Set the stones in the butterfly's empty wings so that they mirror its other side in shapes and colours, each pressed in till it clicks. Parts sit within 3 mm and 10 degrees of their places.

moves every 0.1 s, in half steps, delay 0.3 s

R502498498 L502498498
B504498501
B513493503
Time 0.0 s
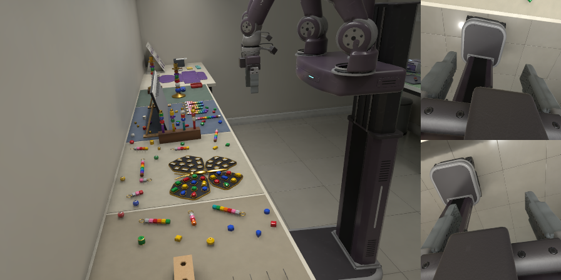C523 R545579650500600500493500600094e576464626 L536582559500600500492500600094e572469536

B525487505
B537482507
B547478509
B552474511
B554473512
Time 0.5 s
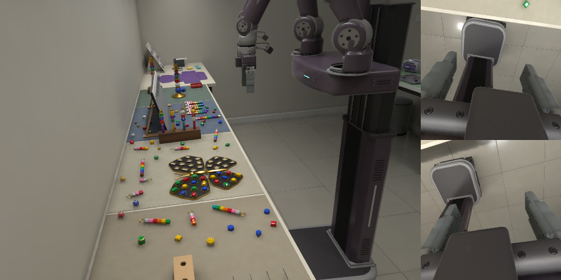C523 R538579652499600500492499600094e570464628 L530581561500600500491500600094e567469538

B553474511
B549476510
B541480508
B531485506
B519491504
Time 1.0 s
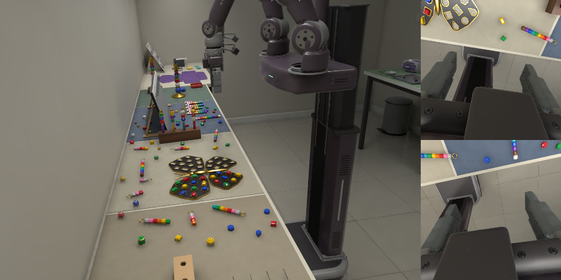C523 R503580660500600500488500599094e539464637 L498582569500600500487500599094e539469547

hold
hold
hold
hold
hold
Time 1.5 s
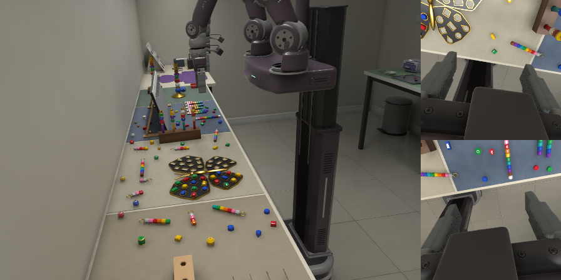C523 R490580662500600500486500599094e523464641 L486582571501600500485500599094e525469551

hold
hold
hold
hold
hold
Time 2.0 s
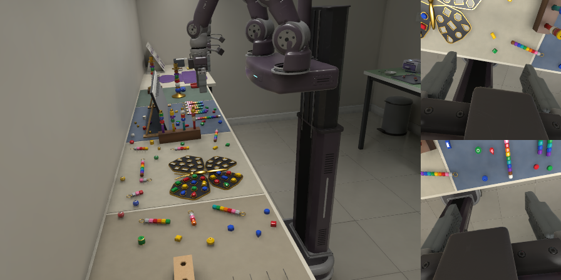C523 R490580663500600500486500599094e522464641 L486582572500600500485500599094e525469551

R500504500500490498460 L502494482
R496516500498478496460 L505492462
R496542500492458492460 L510498428
R496566500488438490483 L517506396
R494582502490424494500 L521510380
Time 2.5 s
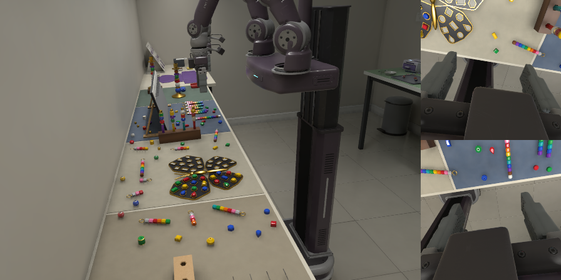C523 R490580663501600500481500598068e522464641 L487581569500600500485500599094e525469550

R492586502494418502500 L527512375
R494586502496416506500 L535512373
R494586502496416508500 L539512373
R494586504496414508500 L545512375
R492586504498414508500 L549512377
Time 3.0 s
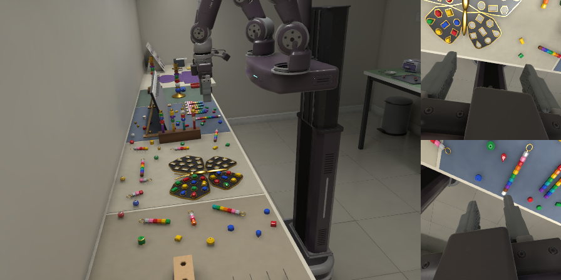C523 R488600663508600495427510567037e508478650 L491584540500600501485499599094e526466536

R490586504500416510500 L553512381
R490584506502420512500 L559512381
R490576506504432512500 L565512384
R492564504504444510500 L571512388
R494548504504466508500 L575512392
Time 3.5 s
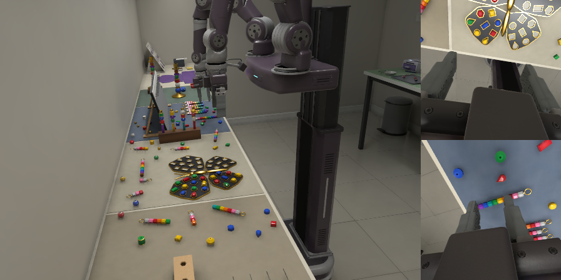C523 R485624665505600497400505495037e496497657 L504587508500600501485499599094e530465518

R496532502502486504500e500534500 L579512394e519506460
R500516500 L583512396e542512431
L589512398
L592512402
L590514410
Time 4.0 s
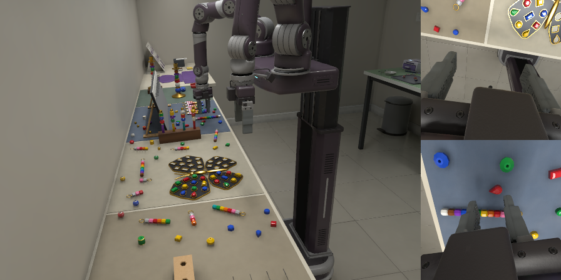C523 R483639666500600500408500461037e492512659 L522591479500600501485499599094e538468499

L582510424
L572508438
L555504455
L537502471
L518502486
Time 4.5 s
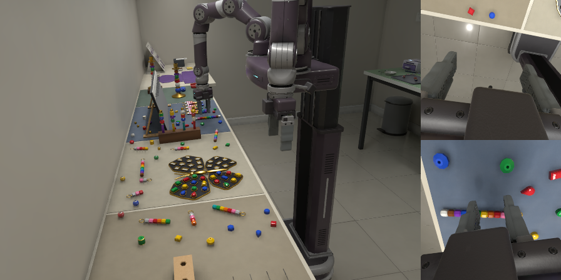C523 R483639665500600500408500461037e492513659 L545594455499600501485499599094e552472482

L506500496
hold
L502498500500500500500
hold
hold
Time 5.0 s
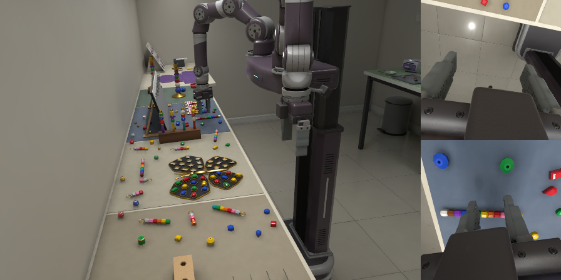C523 R483639666500600500408500461037e492513659 L551595450500600500485500599094e557474478

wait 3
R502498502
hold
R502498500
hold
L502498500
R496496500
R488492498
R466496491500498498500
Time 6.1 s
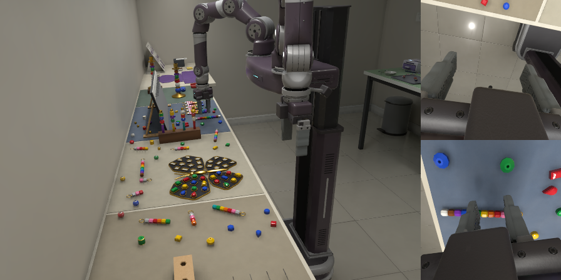C523 R483639666500600500408500461037e493513659 L551595450500600500485500599094e557474478

R438506484500496500500
R418516480500494502500
R409520478500494502500
R420528480
R448540487500498500500
